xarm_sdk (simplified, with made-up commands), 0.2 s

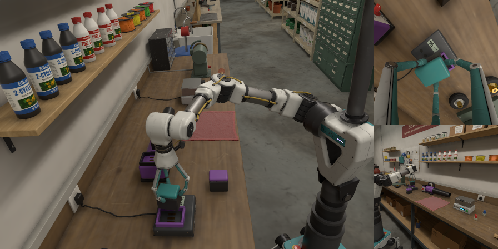R 696 -69 148, 1 0 -100, -4 100 0, 58, tips 0 -34 198, 26 16 198, -36 21 199. Base. Camera 766 621 861, -19 -83 -53, -95 28 -10
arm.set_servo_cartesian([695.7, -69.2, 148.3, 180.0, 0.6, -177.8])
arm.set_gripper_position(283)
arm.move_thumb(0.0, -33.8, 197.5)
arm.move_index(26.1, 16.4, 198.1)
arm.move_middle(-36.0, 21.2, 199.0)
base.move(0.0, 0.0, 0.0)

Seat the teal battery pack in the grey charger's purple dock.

arm.set_servo_cartesian([714.1, -31.0, 149.1, 180.0, 1.0, -170.8])
arm.set_gripper_position(211)
arm.move_thumb(0.0, 4.0, 184.6)
arm.move_index(-18.1, -8.4, 178.1)
arm.move_middle(16.9, -15.4, 174.5)
base.move(-0.1, -0.1, 0.0)
